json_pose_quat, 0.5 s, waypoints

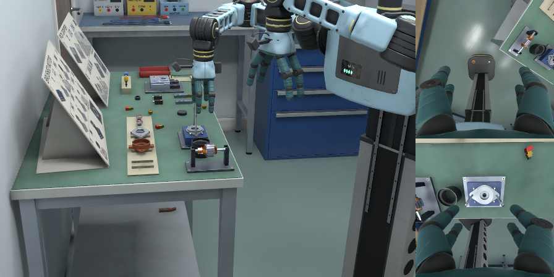R 360 -386 124, 0 -1 -100, -51 -86 0, 85, tips 19 -51 131, 19 51 131, -19 50 131, -19 -50 131. L 408 -51 272, 0 0 -100, 0 -100 0, 112, tips 19 66 131, 19 -66 131, -19 -66 131, -19 66 131. Base. Camera 1297 790 657, -58 -71 -40, -78 63 2
{"right": {"position": [0.360, -0.386, 0.124], "rotation": [0.002, 0.965, -0.263, 0.002], "gripper": 0.085, "thumb": [0.019, -0.051, 0.131], "index": [0.019, 0.051, 0.131], "middle": [-0.019, 0.050, 0.131], "ring": [-0.019, -0.050, 0.131]}, "left": {"position": [0.408, -0.051, 0.272], "rotation": [0.001, -1.000, 0.000, 0.001], "gripper": 0.112, "thumb": [0.019, 0.066, 0.131], "index": [0.019, -0.066, 0.131], "middle": [-0.019, -0.066, 0.131], "ring": [-0.019, 0.066, 0.131]}, "base": [0.000, 0.000, 0.000]}

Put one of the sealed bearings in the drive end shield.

{"right": {"position": [0.360, -0.387, 0.138], "rotation": [0.002, 0.965, -0.263, 0.001], "gripper": 0.086, "index": [0.019, 0.052, 0.131], "middle": [-0.019, 0.051, 0.131], "ring": [-0.019, -0.051, 0.131]}, "left": {"rotation": [0.000, -1.000, 0.000, 0.000]}}
